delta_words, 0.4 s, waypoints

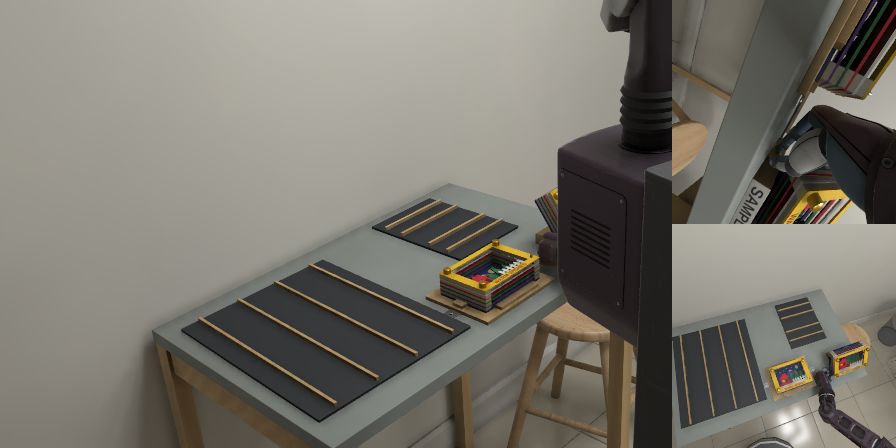R 357 821 1524, 38 37 85, -92 7 38, 2, tips 13 27 105, 14 44 106, 5 38 54, -8 35 48, -18 34 44. Base. Camera 834, -5 42 91, 99 11 0

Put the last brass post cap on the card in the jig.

R right 10 up 16 near 39 tipnear 7 ccw 8 tipleft 2 close 2t501509497i501496498m500500500r500499501l500500500 B500500500
